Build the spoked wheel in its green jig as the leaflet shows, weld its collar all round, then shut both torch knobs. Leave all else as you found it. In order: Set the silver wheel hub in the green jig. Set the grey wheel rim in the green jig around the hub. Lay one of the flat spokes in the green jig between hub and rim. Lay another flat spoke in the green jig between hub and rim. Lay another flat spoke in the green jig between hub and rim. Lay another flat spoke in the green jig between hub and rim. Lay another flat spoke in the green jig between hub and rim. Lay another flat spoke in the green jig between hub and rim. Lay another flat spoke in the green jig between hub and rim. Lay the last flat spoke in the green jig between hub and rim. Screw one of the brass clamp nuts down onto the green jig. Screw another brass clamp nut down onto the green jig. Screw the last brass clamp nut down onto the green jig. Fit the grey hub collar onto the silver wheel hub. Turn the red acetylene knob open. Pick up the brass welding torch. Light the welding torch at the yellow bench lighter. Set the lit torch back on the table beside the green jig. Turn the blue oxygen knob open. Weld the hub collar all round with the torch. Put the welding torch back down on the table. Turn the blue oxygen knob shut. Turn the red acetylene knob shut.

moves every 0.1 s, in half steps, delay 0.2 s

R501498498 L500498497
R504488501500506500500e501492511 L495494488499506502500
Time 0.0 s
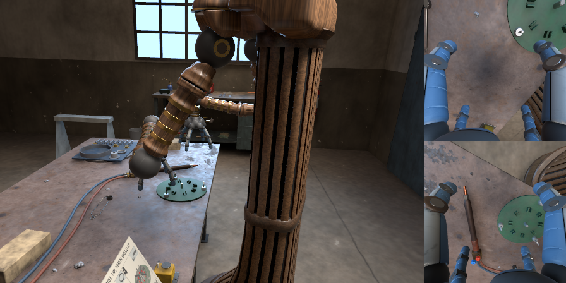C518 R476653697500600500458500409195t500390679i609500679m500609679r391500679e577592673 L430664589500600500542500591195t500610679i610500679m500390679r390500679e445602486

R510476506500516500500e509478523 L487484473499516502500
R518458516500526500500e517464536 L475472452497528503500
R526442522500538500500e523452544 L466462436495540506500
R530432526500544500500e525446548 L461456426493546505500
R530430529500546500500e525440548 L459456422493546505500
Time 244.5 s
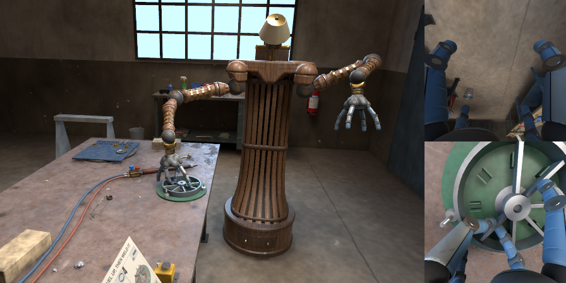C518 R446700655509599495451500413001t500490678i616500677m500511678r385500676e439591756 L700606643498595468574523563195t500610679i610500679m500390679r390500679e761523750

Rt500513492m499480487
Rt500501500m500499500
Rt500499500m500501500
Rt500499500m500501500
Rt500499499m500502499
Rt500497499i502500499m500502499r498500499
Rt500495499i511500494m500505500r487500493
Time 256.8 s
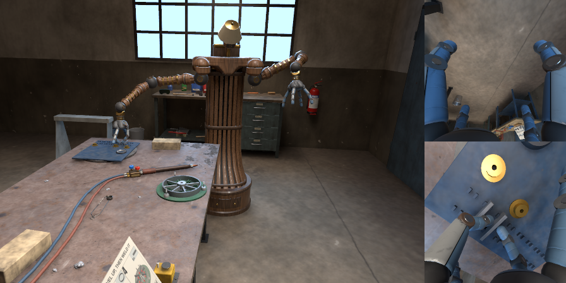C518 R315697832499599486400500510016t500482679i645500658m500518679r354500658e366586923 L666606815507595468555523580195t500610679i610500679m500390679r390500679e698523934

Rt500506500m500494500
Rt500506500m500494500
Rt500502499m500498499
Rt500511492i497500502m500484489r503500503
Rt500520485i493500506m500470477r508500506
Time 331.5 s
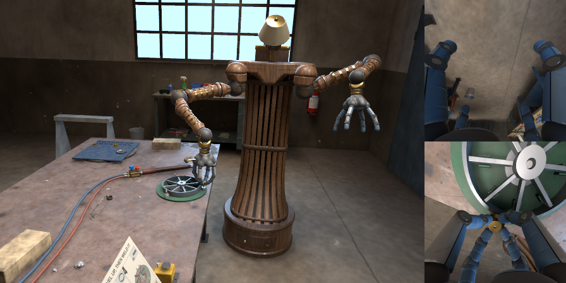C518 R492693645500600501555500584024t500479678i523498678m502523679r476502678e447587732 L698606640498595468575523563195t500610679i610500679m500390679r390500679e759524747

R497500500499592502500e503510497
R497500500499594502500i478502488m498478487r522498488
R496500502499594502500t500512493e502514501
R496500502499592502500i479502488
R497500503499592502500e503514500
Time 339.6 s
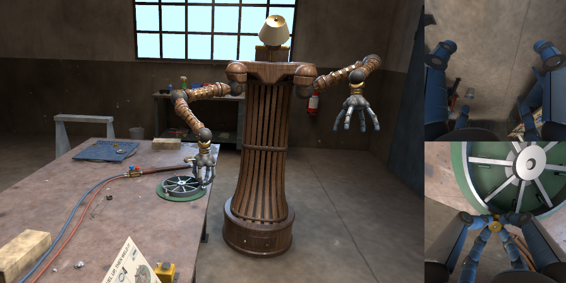C518 R491693645500600501547499588024t500480679i522502679m499523680r476499679e447586732 L698606640498595468575523563195t500610679i610500679m500390679r390500679e759524747

R499500502499592502500
R499500502499594502500e503514500
R499500502502594501500
R500500500502592501500e505508494
R499500502500592503500
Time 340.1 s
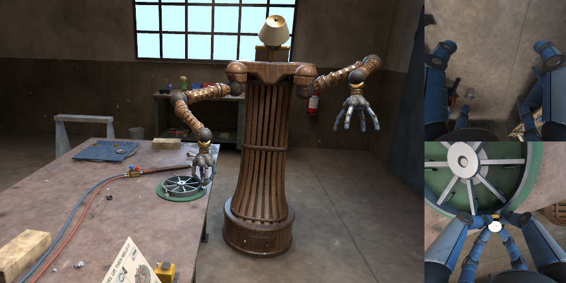C518 R492693645500600500598500518024t500480679i522502679m498523680r476499679e447590734 L698606640498595468575523563195t500610679i610500679m500390679r390500679e759524747

R499500502500592503500
R497500500500592500500e504516498
R497500500500592500500
R497500500502594501500e505516497
R497500500502594501500
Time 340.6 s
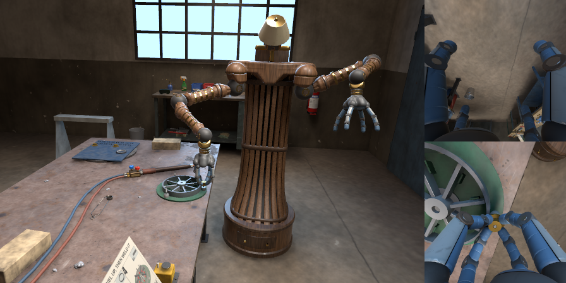C518 R492693645501600500576499435024t500480679i522502679m499523680r476499679e447593735 L698606640498595468575523563195t500610679i610500679m500390679r390500679e759524747

R497500500502592501500e504516498
R497500500500592500500
R496500502500592500500e504520501
R496500502501594498500
R496500502501594498500e506520500
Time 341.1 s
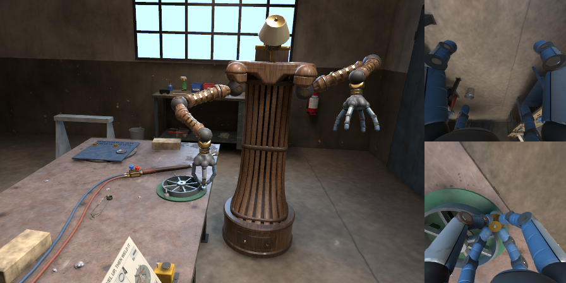C518 R492693645500600500496500400024t500480679i522502679m499523680r476499679e447598736 L698606640498595468575523563195t500610679i610500679m500390679r390500679e759524747

R497500503500592500500
R497500503500592500500e506524502
R497500503501594498500
R497500503501594498500e507524501
R497500503501596498500
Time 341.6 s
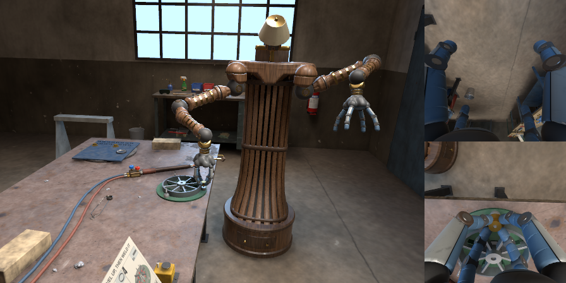C518 R492693645500600499420499441024t500480679i522502679m499523680r476499679e448604738 L698606640498595468575523563195t500610679i610500679m500390679r390500679e759524747

R497500503500596500500e507528504
R497500503498596499500
R497500503498584499500t500515492i478498487m501477487r522501487e508528507
R497500503500548500500t500507495i487498492m501486492r514501492
Rt500496498i501499497m501500497r501502497
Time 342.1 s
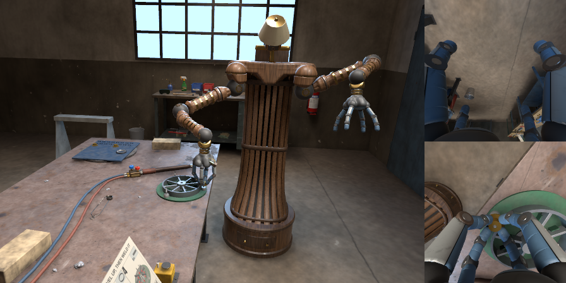C518 R492693645500600500407500536024t500480679i522502679m499523680r476499679e450613740 L698606640498595468575523563195t500610679i610500679m500390679r390500679e759524747

Rt500490500i509499500m501508500r493502500
Rt500489501i510499500m501510500r492502500
Rm501509501r492501501
Rt500497500i503500500m501504500r497500500
Rt500501500m500501500
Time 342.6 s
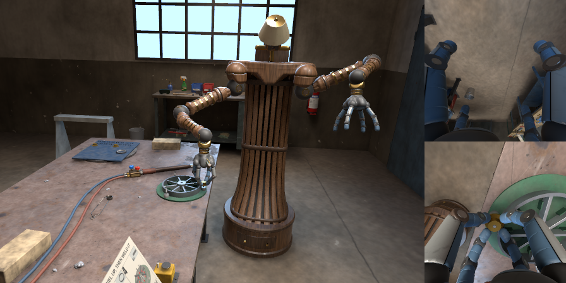C518 R491694645500600500412500548038t500471679i528500678m499528678r472500678e450613740 L698606640498595468575523563195t500610679i610500679m500390679r390500679e759524747

R500498503498488499500t500501500
R500498503498452499500e498486493
R500498503500420500500
R499498502500406500500e496470486
R500500500500404500500
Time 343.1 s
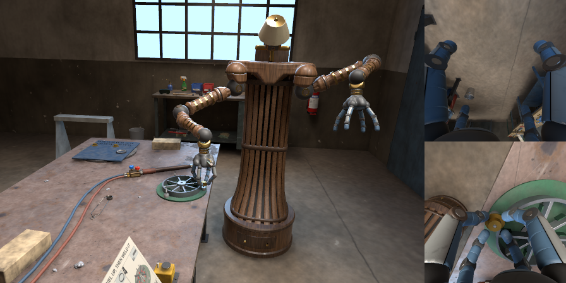C518 R491694645500600500403500524044t500469679i532500678m500532679r468500678e449610740 L698606640498595468575523563195t500610679i610500679m500390679r390500679e759524747

R499498502500404500500e498474487
R500498503500406500500
R500498503500408500500e499476489
R502498501501408498500
R499498502500408500500e502478486
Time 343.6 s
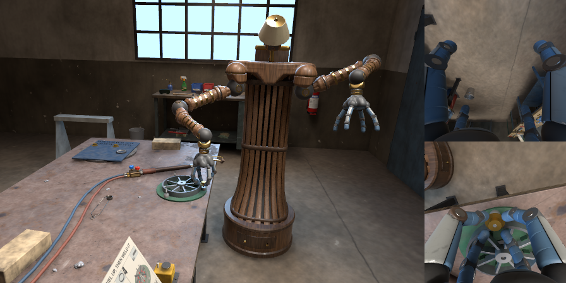C518 R491694645500600500416500445044t500469679i532500678m500532679r468500678e448604738 L698606640498595468575523563195t500610679i610500679m500390679r390500679e759524747

R499500502500408500500
R499498502500408500500e502482489
R499498502500408500500
R499498502500408500500e502480489
R500498503500408500500
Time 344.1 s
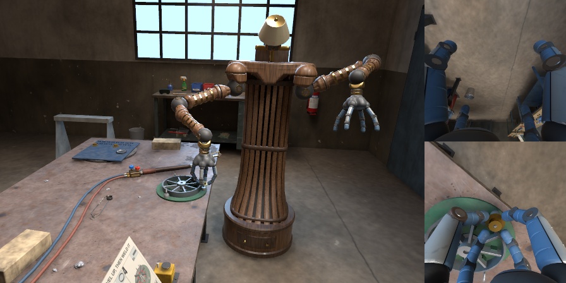C518 R492694645500600500490500400044t500469679i532500678m500532679r468500678e447598736 L698606640498595468575523563195t500610679i610500679m500390679r390500679e759524747

R500498503500408500500
R500500503501408498500e504486490
R499498502500408500500
R499498502500408500500e502484491
R500498503500408500500
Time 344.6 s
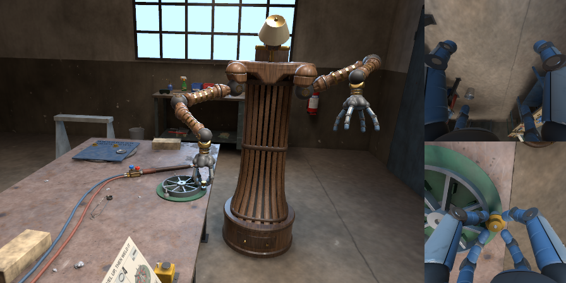C518 R492694645500600501572500430044t500469679i532500678m500532679r468500678e447594734 L698606640498595468575523563195t500610679i610500679m500390679r390500679e759524747

R502498501500408500500e502490494
R499498502500408500500
R499498502500408500500e502488494
R499498502500408500500
R499498502500408500500e502490494
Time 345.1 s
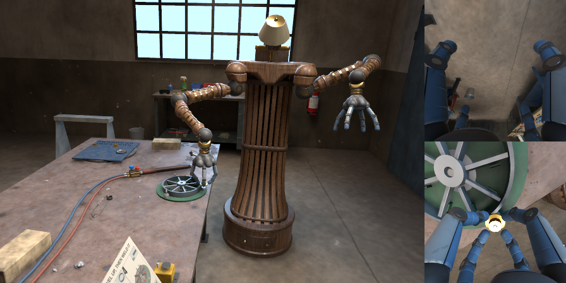C518 R492694645500600500599500512044t500469679i532500678m500532679r468500678e447590733 L698606640498595468575523563195t500610679i610500679m500390679r390500679e759524747

R500500503498408499500e501488496
R500498503498408499500
R499498502500408500500e504492493
R499498502500408500500
R499498502500408500500e504492493
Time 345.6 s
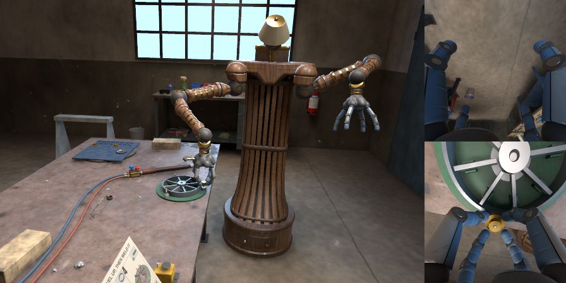C518 R492694645500600500545500589044t500469679i532500678m500532679r468500678e447586732 L698606640498595468575523563195t500610679i610500679m500390679r390500679e759524747

R500500503500422500500t500505500i496500500m500496500r504500500
R500498503498458499500
Rt500505500i496500500m500496500r504500500
Rt500505500i496500500m500495500r504500500
Rt500505500i496500500r504500500
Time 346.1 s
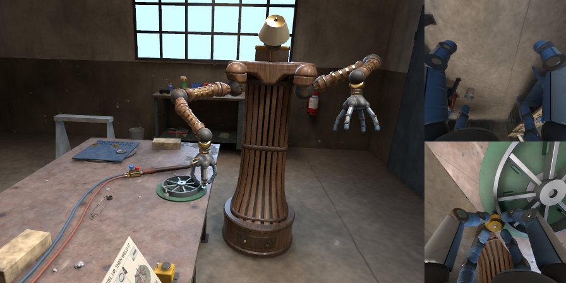C518 R491694645500600500483500599036t500473679i529500679m500529679r471500679e447585732 L698606640498595468575523563195t500610679i610500679m500390679r390500679e759524747

Rt500505500i496500500m500495500r504500500
Rt500506500i495500500m500495500r505500500
Rt500500499i495500500m500495500r499500500
Ri495500500m500500499r499500500
Rt500507496i493500496m500492495r508500496
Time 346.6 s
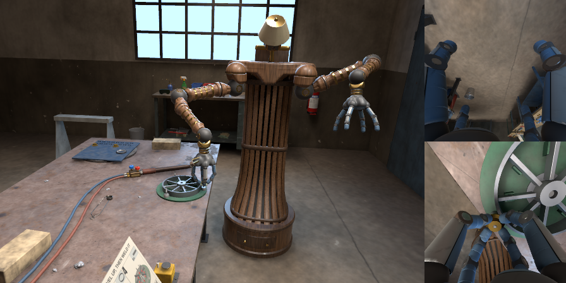C518 R492693645500600500484500599026t500478680i524500679m500524680r475500679e447585732 L698606640498595468575523563195t500610679i610500679m500390679r390500679e759524747

Rt500513495i487500492m500485492r515500493
Rt500514495i485500491m500483492r518500492
Rt500513494
Rt500514493i483499490m502481490r519501490
R500500503t500515492i481498489m502479488r521501488
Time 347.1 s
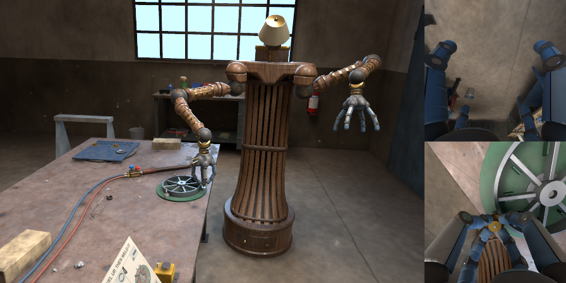C518 R491693645500600500484500599024t500479679i522501679m498523679r475499679e447585732 L698606640498595468575523563195t500610679i610500679m500390679r390500679e759524747

Rt500516491i479498488m502477487r523501487
hold
R500500503499514502500
R500500503499552502500e503504497
R500500503500582500500
